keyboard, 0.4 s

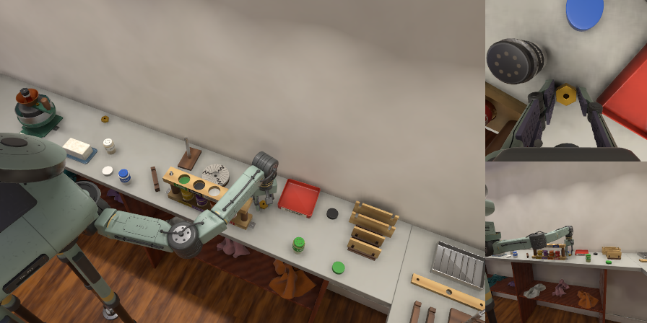R 62 1383 850, 0 100 0, 98 0 20, 38. Base. Camera 1405, -1 80 60, 100 1 0

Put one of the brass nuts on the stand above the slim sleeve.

> x12
